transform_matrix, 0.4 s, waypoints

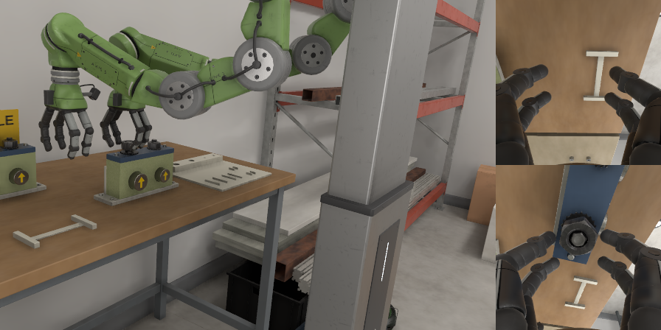R 505 164 150, 0 0 -100, -95 -30 0, 51, tips 18 -33 147, 18 33 147, -18 32 147, -18 -33 146. L 487 353 164, -1 0 -100, -100 -1 1, 70, tips 18 43 146, 18 -43 146, -18 -43 146, -18 43 147. Base. Camera -428 957 426, 54 -80 -25, -81 -58 9
right matrix: 0.302 -0.953 0.003 0.505 -0.953 -0.302 0.000 0.164 0.001 -0.003 -1.000 0.150; gripper: 0.051; thumb: 0.018 -0.033 0.147; index: 0.018 0.033 0.147; middle: -0.018 0.032 0.147; ring: -0.018 -0.033 0.146
left matrix: 0.011 -1.000 -0.006 0.487 -1.000 -0.011 -0.002 0.353 0.001 0.006 -1.000 0.164; gripper: 0.070; thumb: 0.018 0.043 0.146; index: 0.018 -0.043 0.146; middle: -0.018 -0.043 0.146; ring: -0.018 0.043 0.147
base: 0.000 0.000 0.000

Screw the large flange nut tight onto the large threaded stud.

right matrix: 0.941 -0.338 0.001 0.493 -0.338 -0.941 0.001 0.153 0.001 -0.002 -1.000 0.150; gripper: 0.050; index: 0.018 0.034 0.147; middle: -0.018 0.033 0.147; ring: -0.018 -0.032 0.146
left matrix: 0.011 -1.000 -0.005 0.487 -1.000 -0.011 0.000 0.353 0.000 0.005 -1.000 0.164; ring: -0.018 0.044 0.147
